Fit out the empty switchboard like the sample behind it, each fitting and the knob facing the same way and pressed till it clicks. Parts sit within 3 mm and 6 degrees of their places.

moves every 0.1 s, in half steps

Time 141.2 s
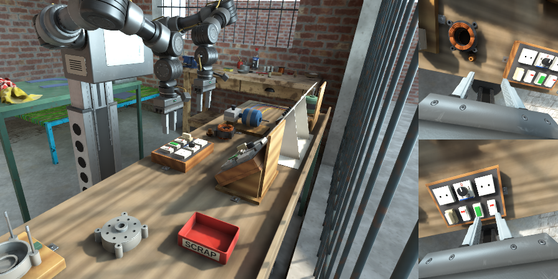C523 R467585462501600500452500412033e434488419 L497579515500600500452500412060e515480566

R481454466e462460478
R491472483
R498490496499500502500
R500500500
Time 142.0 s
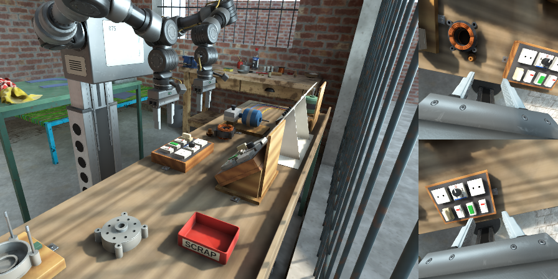C523 R464579458500600500452500412060e429482416 L497578515500600500452500412060e515480566

hold
hold
hold
hold
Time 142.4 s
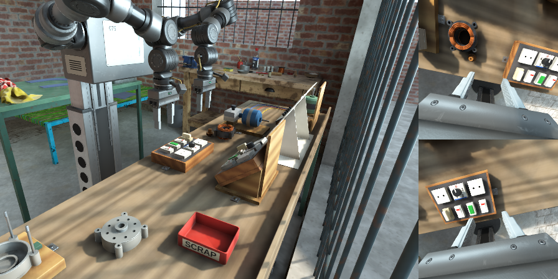C523 R464579458500600500452500412060e429482416 L497578515500600500452500412060e515480566

hold
hold
hold
hold
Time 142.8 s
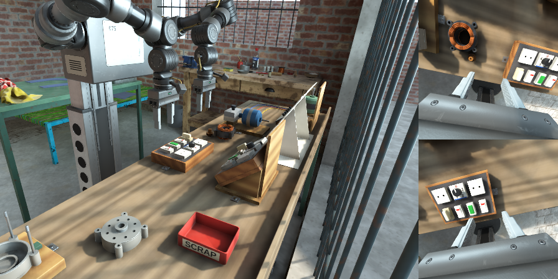C523 R464579458500600500452500412060e429482416 L497578515500600500452500412060e515480566

done
